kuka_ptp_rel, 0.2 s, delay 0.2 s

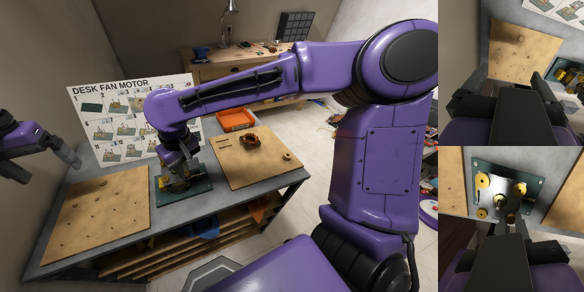R joints 147 20 57 109 -15 -86 69, 393 -37 112, 0 0 -100, 36 -93 0, 20. L joints 170 13 6 97 12 -88 34, 478 269 178, 0 0 -100, 0 -100 0, 94. Torso joints 610. Base. Head -23 46. Camera 125 -32 477, 64 -27 -72, -39 -92 0

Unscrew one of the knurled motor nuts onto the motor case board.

R: PTP_REL {A1 -5.67, A2 1.93, A3 5.63, A4 0.01, A5 -2.52, A6 -5.03, A7 -18.76}
R: GRIP(0.4)
